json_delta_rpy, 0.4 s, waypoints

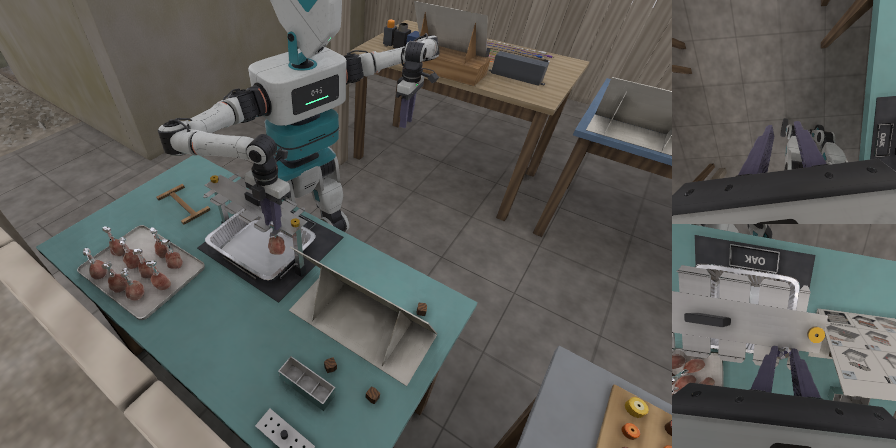R 450 -390 251, 0 -1 -100, 96 26 0, 24. L 340 270 300, 0 0 -100, 33 -94 0, 38. Base. Camera 1246 -767 1091, -56 44 -70, 62 79 -1

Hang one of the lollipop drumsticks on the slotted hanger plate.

{"right": {"position": {"x": -0.4, "y": 0.4, "z": -2.8}, "rotation": {"roll": 0.1, "pitch": 0.1, "yaw": 0.5}, "grip": 0.30}, "left": {"position": {"x": 0.0, "y": -0.2, "z": 0.1}, "rotation": {"roll": 0.0, "pitch": 0.0, "yaw": 0.1}}, "base": {"forward": -0.1, "left": 0.0, "turn_left": 0.0}}
